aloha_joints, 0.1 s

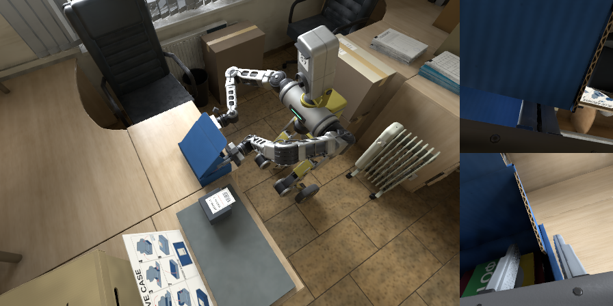R joints 59 62 -79 125 -16 -64 96, 541 -236 852, 99 -3 -12, -4 -100 -7, 47. L joints 109 -4 -130 104 24 -93 137, 538 -13 854, 99 7 -11, -8 100 -6, 2. Torso joints 233. Base. Camera 717 485 1806, -23 -47 -85, -87 49 -4
[1.902, -0.068, -2.267, 1.815, 0.424, -1.620, 2.395, 0.02, 1.036, 1.081, -1.378, 2.185, -0.278, -1.121, 1.679, 0.43, 0.233, 0.000, 0.000, 0.000]

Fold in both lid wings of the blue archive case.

[1.902, -0.064, -2.263, 1.819, 0.432, -1.612, 2.394, 0.00, 1.038, 1.079, -1.377, 2.181, -0.272, -1.122, 1.675, 0.51, 0.233, 0.000, 0.000, 0.000]
